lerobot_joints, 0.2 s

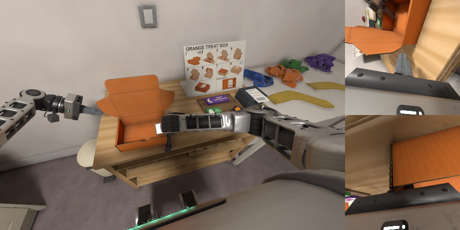R joints 48 29 -82 108 22 -84 82, 433 -78 20, 49 -3 -87, 5 100 0, 9. L joints 58 38 -56 48 120 -84 -6, 540 214 117, -3 -83 -56, 5 56 -83, 0. Torso joints 399. Base. Head -15 50. Camera 113 -20 518, 62 -17 -76, -26 -97 0
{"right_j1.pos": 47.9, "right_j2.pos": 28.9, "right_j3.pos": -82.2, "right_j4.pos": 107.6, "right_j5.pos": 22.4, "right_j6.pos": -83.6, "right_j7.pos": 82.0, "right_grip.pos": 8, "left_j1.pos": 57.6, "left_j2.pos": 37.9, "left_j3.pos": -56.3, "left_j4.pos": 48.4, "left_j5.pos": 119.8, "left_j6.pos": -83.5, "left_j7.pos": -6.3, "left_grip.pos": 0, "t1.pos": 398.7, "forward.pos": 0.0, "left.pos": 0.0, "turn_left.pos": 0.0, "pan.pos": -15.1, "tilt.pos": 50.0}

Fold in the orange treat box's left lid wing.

{"right_j1.pos": 46.8, "right_j2.pos": 28.9, "right_j3.pos": -83.4, "right_j4.pos": 106.2, "right_j5.pos": 19.9, "right_j6.pos": -81.6, "right_j7.pos": 82.8, "right_grip.pos": 0, "left_j1.pos": 56.5, "left_j2.pos": 36.9, "left_j3.pos": -55.8, "left_j4.pos": 51.5, "left_j5.pos": 119.5, "left_j6.pos": -80.8, "left_j7.pos": -3.6, "left_grip.pos": 0, "t1.pos": 397.7, "forward.pos": 0.0, "left.pos": 0.0, "turn_left.pos": 0.0, "pan.pos": -15.0, "tilt.pos": 50.0}
